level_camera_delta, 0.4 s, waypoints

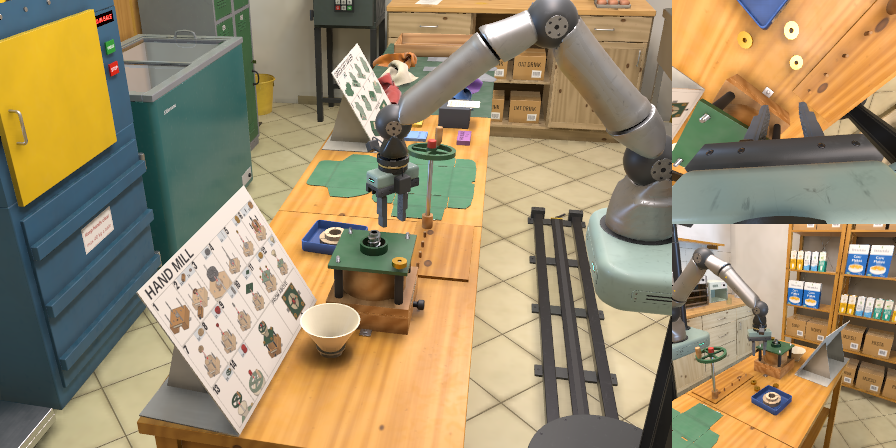R 110 701 1384, 0 100 0, 84 0 54, 42. Base. Camera 851, -1 46 89, 100 2 0

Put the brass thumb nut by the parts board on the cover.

R501595557500449500500
